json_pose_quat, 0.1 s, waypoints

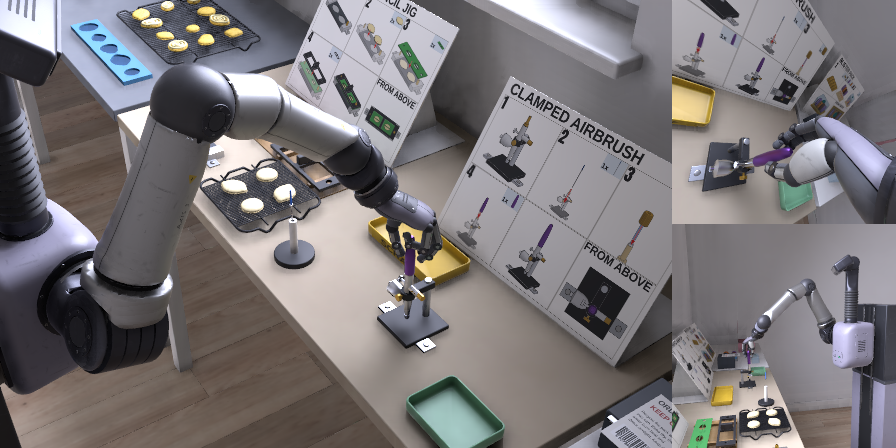R 515 -222 158, 0 0 -100, 61 -79 -1, 17, tips 13 24 104, 20 54 105, 5 55 105, -8 34 55. Base. Camera -239 -892 972, 53 59 -61, 74 -67 -1
{"arm": {"position": [0.515, -0.222, 0.158], "rotation": [0.002, -0.946, -0.325, 0.001], "gripper": 0.017, "thumb": [0.013, 0.024, 0.104], "index": [0.020, 0.054, 0.105], "middle": [0.005, 0.055, 0.105], "ring": [-0.008, 0.034, 0.055]}, "base": [0.000, 0.000, 0.000]}

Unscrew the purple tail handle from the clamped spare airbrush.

{"arm": {"position": [0.515, -0.219, 0.156], "rotation": [0.002, -0.997, 0.076, -0.001], "thumb": [0.012, 0.025, 0.104], "index": [0.020, 0.053, 0.105], "middle": [0.006, 0.054, 0.105], "ring": [-0.008, 0.034, 0.054]}}
